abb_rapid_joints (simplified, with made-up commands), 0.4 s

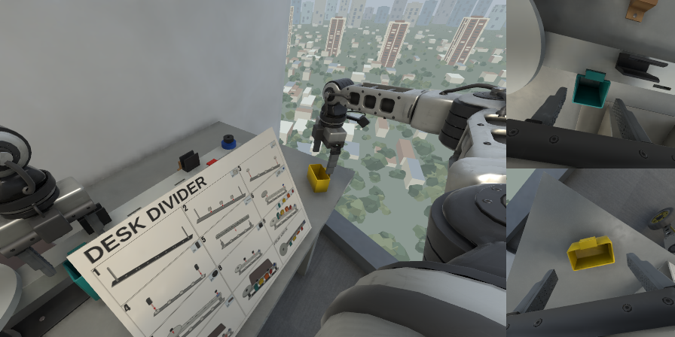R joints 72 81 -79 72 -91 83 115, 390 -581 857, 0 0 -100, -83 56 0, 107. L joints 107 17 -113 88 -74 73 79, 463 45 910, 1 0 -100, 22 -98 0, 72. Torso joints 366. Base. Head -40 38. Camera 106 -56 1252, 60 -51 -62, -64 -76 0
T_ROB_R: MoveAbsJ [71.7,81.5,-78.9,72.2,-90.5,82.5,114.6], v10, fine, tool0;
T_ROB_R: g_MoveTo 107.4;
T_ROB_L: MoveAbsJ [106.6,16.8,-112.6,88.5,-73.6,73.3,78.9], v10, fine, tool0;
T_ROB_L: g_MoveTo 71.7;
Set_torso [366.3];
Set_base [0.0,0.0,0.0];
Set_head [-40.1,38.1];

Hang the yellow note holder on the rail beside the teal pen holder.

T_ROB_R: MoveAbsJ [67.9,80.5,-80.4,71.2,-89.6,77.4,114.4], v100, fine, tool0;
Set_base [-0.2,0.0,0.0];
